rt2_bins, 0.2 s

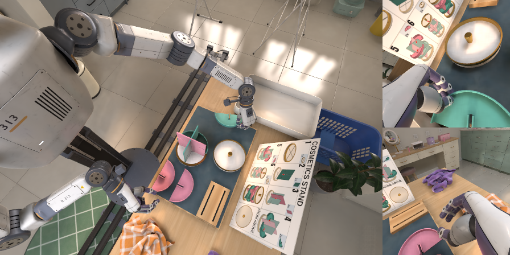R 387 -49 163, 55 45 -71, 63 -77 0, 17, tips 15 31 124, 24 63 125, 6 63 125, -10 40 66, -21 39 59. L 575 444 63, -19 7 -98, -78 59 19, 0, tips 15 -39 125, 24 -52 126, 6 -53 126, -10 -41 57, -21 -41 52. Camera 550 -33 922, -20 37 -91, 90 44 -1

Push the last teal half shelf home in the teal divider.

0 128 128 128 128 128 128 210 128 128 128 128 128 128 128 128 128 128 128 128 128 128 128 141 108 135 127 129 124 254 128 128 128 128 128 128 128 128 128 128 128 128 128 128 128
